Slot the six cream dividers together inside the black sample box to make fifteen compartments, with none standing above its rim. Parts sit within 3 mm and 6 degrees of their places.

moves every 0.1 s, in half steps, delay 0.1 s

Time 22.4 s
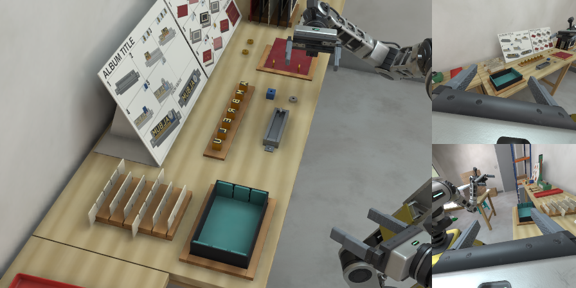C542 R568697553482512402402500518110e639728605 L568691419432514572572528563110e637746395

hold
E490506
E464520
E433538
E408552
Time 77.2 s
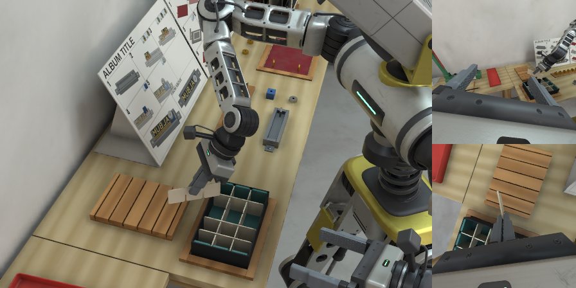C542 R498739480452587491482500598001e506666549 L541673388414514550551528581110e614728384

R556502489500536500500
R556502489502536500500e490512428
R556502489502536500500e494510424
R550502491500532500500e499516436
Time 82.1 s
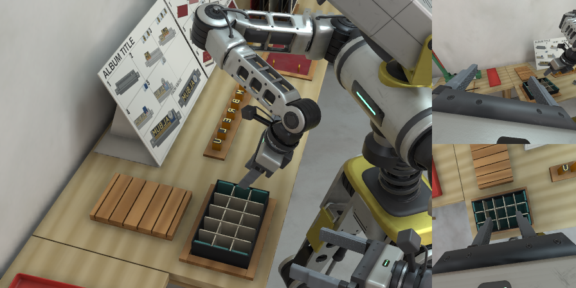C542 R525720475457590513528500596050e504655524 L541673388414514550551528581110e614728384

done
